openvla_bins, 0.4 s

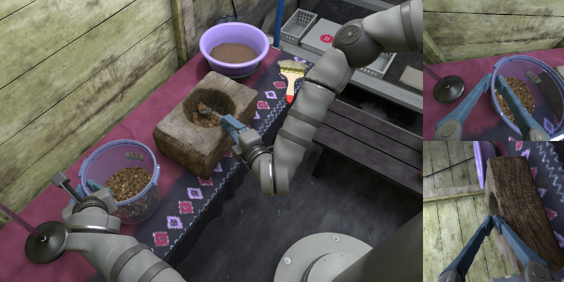R 46 -56 908, -40 -56 73, 17 73 66, 0. L -306 117 773, -41 -18 90, 85 -45 29, 9. Camera 850, -2 -58 -81

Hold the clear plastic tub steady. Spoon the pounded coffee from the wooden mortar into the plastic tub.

128 126 127 152 115 136 0 128 128 128 128 128 128 0
